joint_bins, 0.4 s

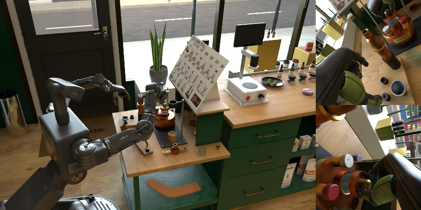R joints 89 1 -61 55 53 -70 -21, 676 35 172, 44 -26 -86, 50 86 -1, 9, tips 17 29 124, 15 61 126, 7 45 63, -10 43 56, -22 42 51. L joints 88 62 -61 124 68 -83 50, 468 217 186, 17 -3 -99, -97 17 -17, 48, tips 15 -4 124, 15 -90 126, 7 -44 74, -10 -40 66, -22 -40 59. Torso joints 200. Base. Camera -263 -1205 1074, 50 70 -50, 81 -59 -1

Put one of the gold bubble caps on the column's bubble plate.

129 128 129 128 128 127 128 0 128 128 128 128 128 128 128 128 128 128 128 128 128 128 128 128 128 128 128 128 128 128 127 128 128 128 128 128 128 128 128 128 128 128 128 128 128 128 128 128 128 128
